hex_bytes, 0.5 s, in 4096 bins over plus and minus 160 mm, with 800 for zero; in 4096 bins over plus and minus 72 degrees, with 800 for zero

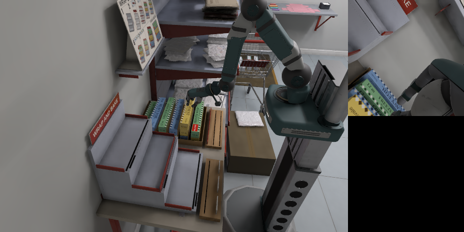R 80 749 1047, -30 92 25, -93 -34 12, 8, tips 15 26 124, 17 55 126, 6 45 63. Base. Camera 1845, 0 62 78, 100 1 0

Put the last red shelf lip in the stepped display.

5D8342A9E8F373D7D6EAD800800800800800800800800800800800800
